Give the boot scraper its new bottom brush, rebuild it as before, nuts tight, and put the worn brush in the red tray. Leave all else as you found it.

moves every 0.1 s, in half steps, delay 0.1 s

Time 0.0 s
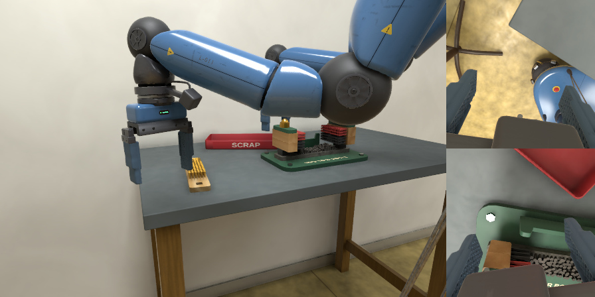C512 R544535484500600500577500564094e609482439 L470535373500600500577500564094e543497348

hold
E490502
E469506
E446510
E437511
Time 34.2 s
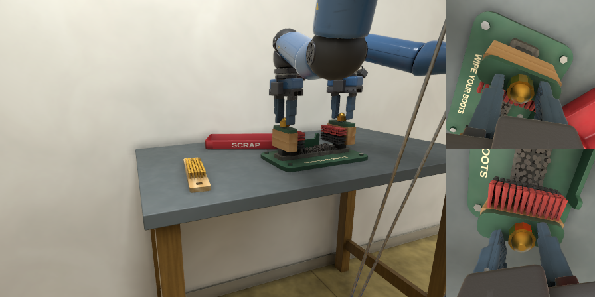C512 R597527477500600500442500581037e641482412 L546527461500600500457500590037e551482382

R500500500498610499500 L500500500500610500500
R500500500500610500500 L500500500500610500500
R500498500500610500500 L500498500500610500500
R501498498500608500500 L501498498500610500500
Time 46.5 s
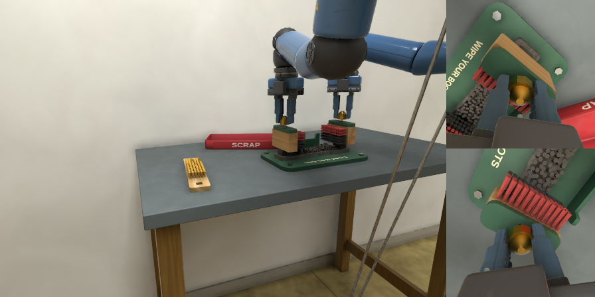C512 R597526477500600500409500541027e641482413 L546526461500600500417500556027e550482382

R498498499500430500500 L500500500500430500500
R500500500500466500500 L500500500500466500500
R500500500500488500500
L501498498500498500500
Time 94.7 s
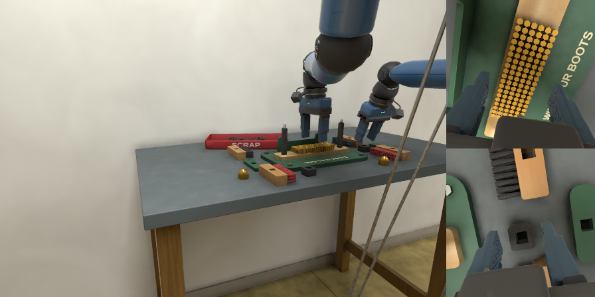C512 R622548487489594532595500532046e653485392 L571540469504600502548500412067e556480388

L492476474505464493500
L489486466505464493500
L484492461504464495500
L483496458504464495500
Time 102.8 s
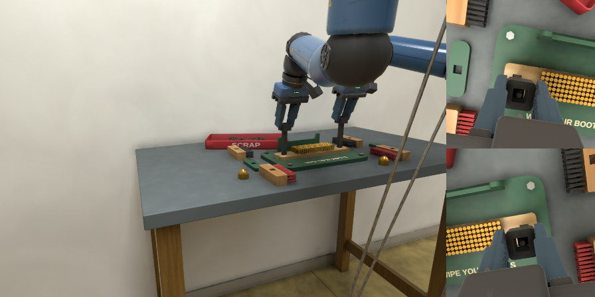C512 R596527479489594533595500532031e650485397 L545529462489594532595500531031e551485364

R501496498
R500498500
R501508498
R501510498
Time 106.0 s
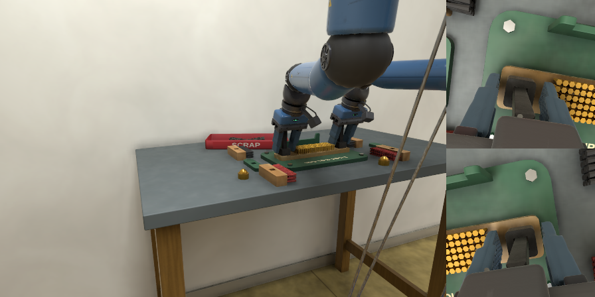C512 R596546479490594532595500531047e651485397 L545546462489594532595500531047e551485363

R504422501492500497528 L496420501492500497528
R506410506489500496500 L490412505489500496500
R510414514489500496500 L481416510487500495500
R516438527489500496500 L467438520489500496500
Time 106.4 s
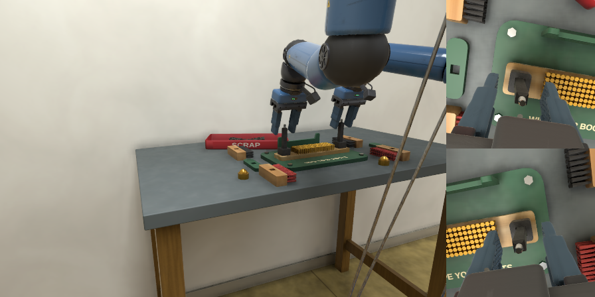C512 R597528480491596527595500531049e648485401 L544529463492596527595500531064e551484370

R525468538491500497500 L453466530490500499500
R536490555491500497500 L439492540488500498500
R544506568489500496500 L428508547489500496500
R547522576487500495500 L425522550489500496500
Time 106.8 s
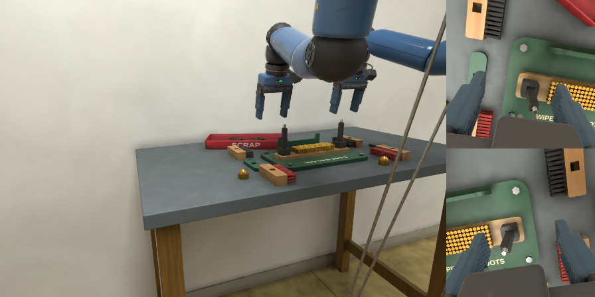C512 R602522488493598520595500531075e645484408 L535523469494598519595500531075e548482380

R548534574487500495500 L426534548487500495500
R543550564487500495500 L434550543486500497500
R536566553487500495500 L446564534486500497500
R525576536487500495500 L462576523489500496500
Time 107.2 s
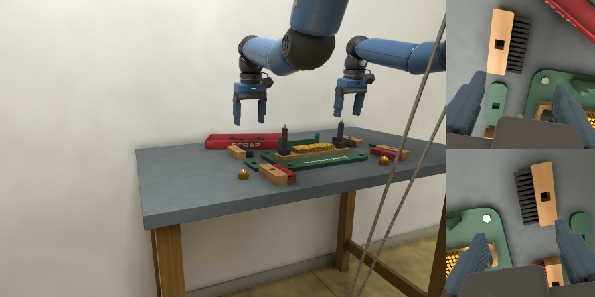C512 R613532505497600508595500532075e642478427 L517532480498600508595500531075e539474400

R516578521489500496500 L476578513491500497500
R508562507493500495500 L490562503492500497500
R504540501 L498540499496500499500
R500518500500500500500 L501518498
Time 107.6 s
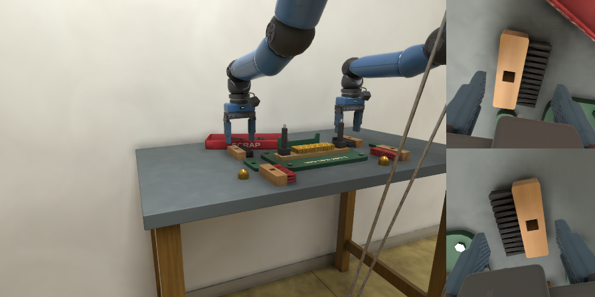C512 R617547509500600500595500532075e640475434 L512547483501600500595499531075e535468409

hold
hold
hold
R501514498 L500514500
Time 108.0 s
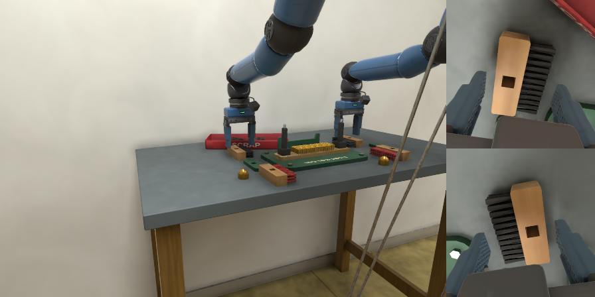C512 R617549509500600500595500532075e640475434 L513549482500600500595499531075e535468409

R501528498 L500530500
R500534500 L499534502
R498530499 L500530500
R498518499 L500518500500498500500
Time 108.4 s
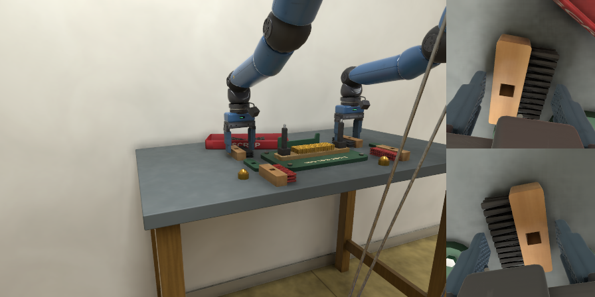C512 R617555509500600500595500532075e640474436 L512555483500600500595500531075e534466412

R500504500
L501498498
R500498500500500500473 L501498498500500500473
hold
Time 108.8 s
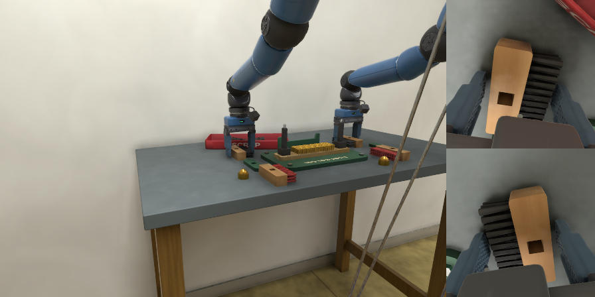C512 R617556509500600500595500532075e640474436 L512556482500600500595500532075e534465412

hold
hold
hold
hold
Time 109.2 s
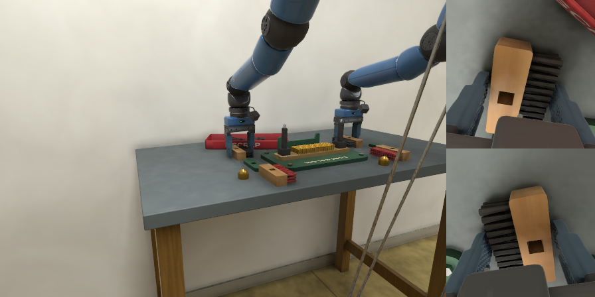C512 R617556509500600500595500532059e639474436 L512556483500600500595500532059e534465413

hold
hold
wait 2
R501484498 L501484498
R501464498 L503464499
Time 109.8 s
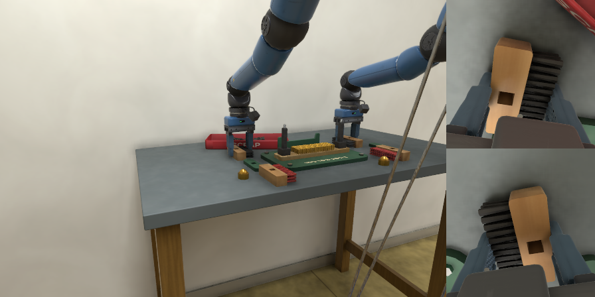C512 R617556509500600500595500532058e640474436 L512556482500600500595500532059e534466412

R496438492 L508438496
R490418486 L516416491
R482412473 L530408481
R475414462 L543412473
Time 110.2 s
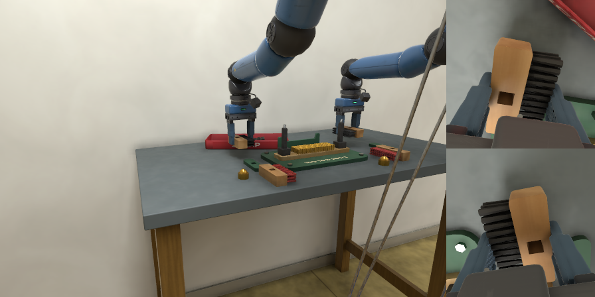C512 R615541507500600501595500532058e640477430 L515541481500600501595500532059e538472404

R465426448 L559428466
R454440437 L571442461
R447456428 L579458456
R444470423 L585472451
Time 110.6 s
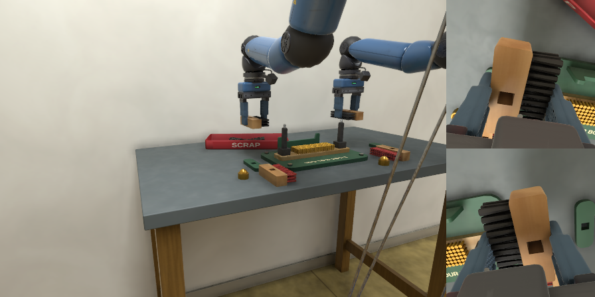C512 R607526495500600501595500532058e639480422 L528526474500600501595500532059e545477394

R445482421 L587484450
R447492426 L582492455
R462504446 L559504466
R479512469 L534512480
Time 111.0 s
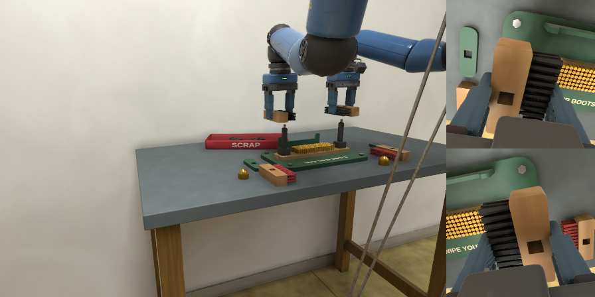C512 R595523479500600501595500532058e639482414 L546523463500600501595500532059e550481384

R491510488 L515510493
R496504499
hold
R500498500
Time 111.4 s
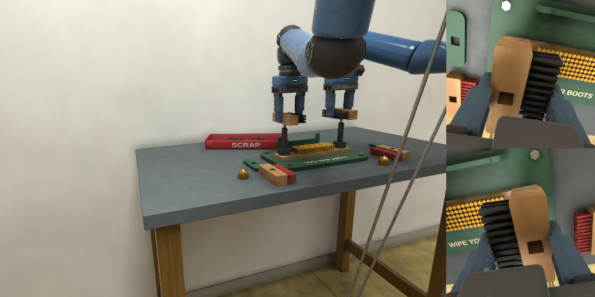C512 R593524477500600500595500532058e639482413 L549525462500600500595500532059e550481383

hold
hold
hold
R501498498
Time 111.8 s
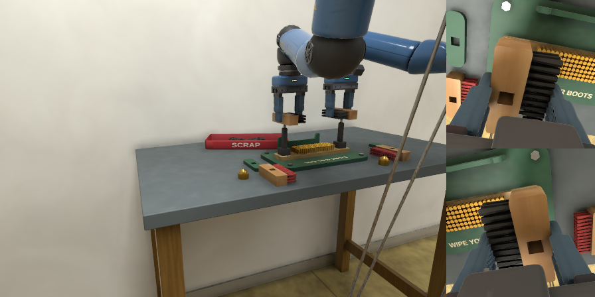C512 R593524477500600500595500532058e639482413 L549525462500600500595500532059e550481383

hold
hold
hold
R500510500 L500510500
R500522500 L502520501
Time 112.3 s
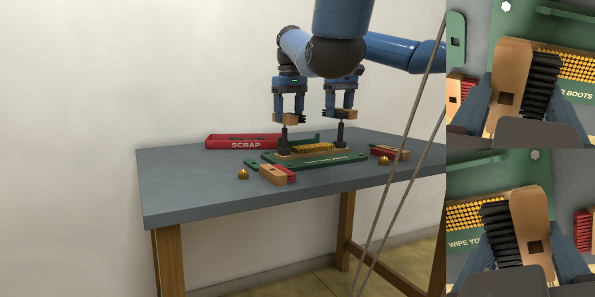C512 R593524476500600500595500532058e639482413 L549525462500600500595499532059e550481383

R500526500 L501524498
R500524500 L500524500
R500514500 L500514500
hold
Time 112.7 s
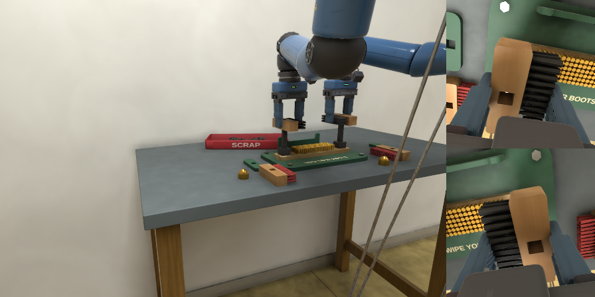C512 R593530476500600500595500532058e640482412 L549530462500600500595500532059e550482383

hold
R501512498 L501512498
R501528498 L501530498
R500548500 L500550500
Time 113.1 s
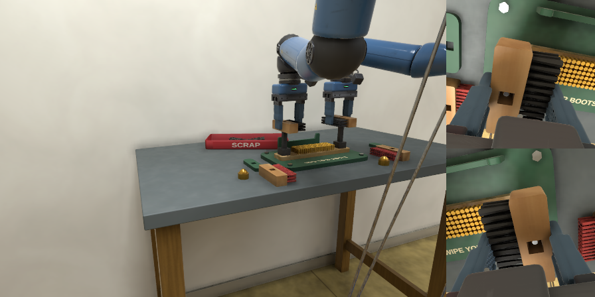C512 R593532476500600500595500532058e640482412 L549532462500600500595500532059e550482382

R500560500 L500560500
R500550500 L500548500
R500530500500500500516 L500530500500500500516
R500512500 L501514498
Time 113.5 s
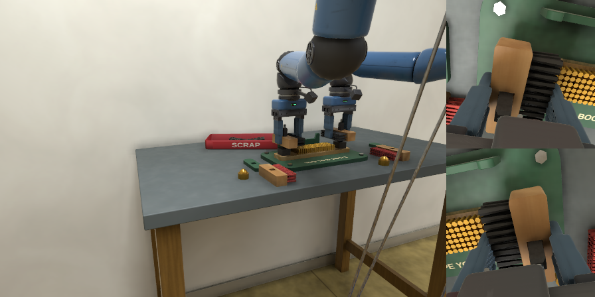C512 R593543477500600500595500532058e640482412 L549543462500600500595500532059e550482382

R501502498
hold
hold
hold
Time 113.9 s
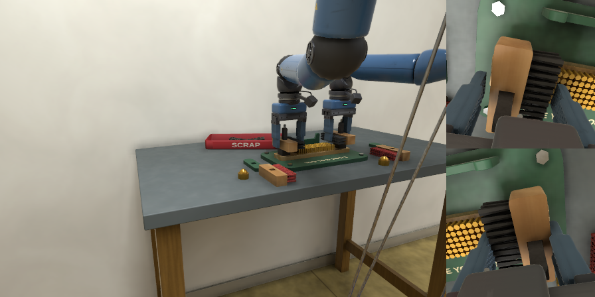C512 R593544476500600500595500532058e640482412 L549545462500600500595500532075e551482382

hold
hold
hold
hold
hold
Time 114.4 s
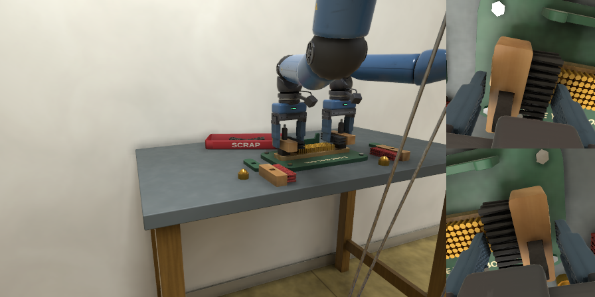C512 R593544476500600500595500532074e640482412 L549545462500600500595500532075e550482382

hold
R499500502
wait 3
R500486500 L500488500
R500468500 L500476500
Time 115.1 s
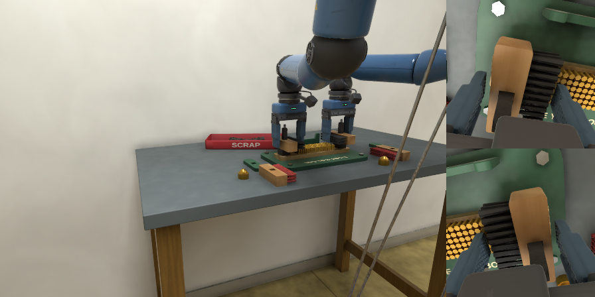C512 R593544477500600500595500532074e640482412 L549544462500600500595500532075e550482382

R504442499 L499464497
R512424496 L497458490
R534426489 L488468473
R558442480 L480482455
